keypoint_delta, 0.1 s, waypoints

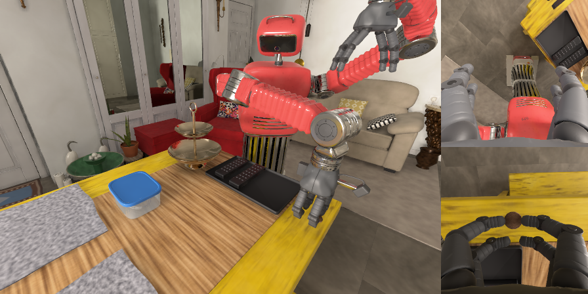R 231 366 379, -1 100 0, -69 0 -73, 22, tips 19 -20 131, 18 17 131, -18 15 130, -18 -15 130. L 408 28 614, 0 100 -1, -100 0 -3, 126, tips 18 74 147, 18 -74 147, -18 -74 147, -18 74 147. Camera 410, 1 43 91, 100 -1 0

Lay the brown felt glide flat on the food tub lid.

R457486509500499495506500501t500501500i500497499m500500500r500500499 L498499500501500502501499502
